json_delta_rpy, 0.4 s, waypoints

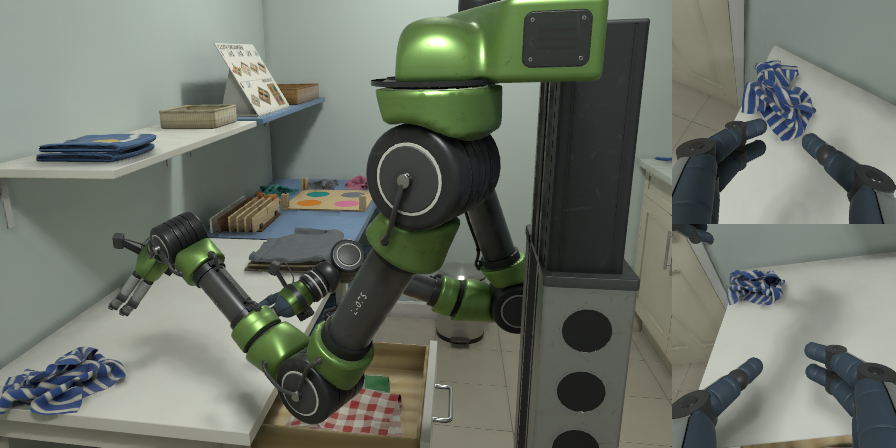R 466 -139 930, 85 -1 -53, -2 -100 0, 40, tips 0 -29 146, 12 28 147, -12 28 147. L 687 -53 1010, 67 -1 -74, 25 -94 23, 34, tips 0 26 146, 12 -25 147, -12 -24 147. Base. Camera 53 892 1451, 21 -94 -28, -98 -21 -3

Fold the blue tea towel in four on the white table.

{"right": {"position": {"x": -1.6, "y": -0.2, "z": 0.8}, "rotation": {"roll": -0.3, "pitch": 0.2, "yaw": 0.3}, "thumb": {"thumb_x": 0.0, "thumb_y": -0.1, "thumb_z": 0.0}, "index": {"index_x": 0.0, "index_y": 0.1, "index_z": -0.1}, "middle": {"middle_x": 0.0, "middle_y": 0.1, "middle_z": -0.1}}, "left": {"position": {"x": -1.6, "y": -0.1, "z": 1.0}, "rotation": {"roll": 0.3, "pitch": 0.5, "yaw": -0.5}, "thumb": {"thumb_x": 0.0, "thumb_y": -0.8, "thumb_z": -0.1}, "index": {"index_x": 0.0, "index_y": 0.7, "index_z": -0.1}, "middle": {"middle_x": 0.0, "middle_y": 0.7, "middle_z": -0.1}}, "base": {"forward": 72.1, "left": 27.8, "turn_left": 0.1}}
